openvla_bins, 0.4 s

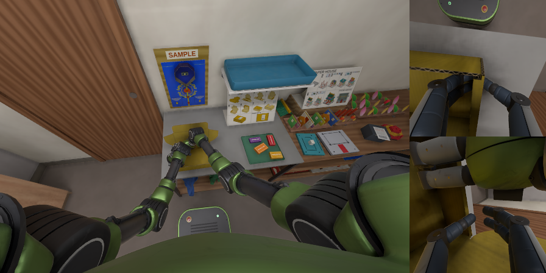R -200 98 944, -84 39 37, -52 -40 -76, 12, tips 0 -12 144, 12 17 147, -12 17 146. L -190 203 963, 3 54 84, -99 15 -5, 7, tips 0 12 142, 12 -12 144, -12 -12 145. Base. Head -6 57. Camera 1725, 0 -54 -84

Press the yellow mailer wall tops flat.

159 112 114 129 133 125 97 128 135 128 128 127 128 128 127 128 125 94 94 132 149 114 1 128 128 129 128 128 128 128 129 127 128 128 128 128 128
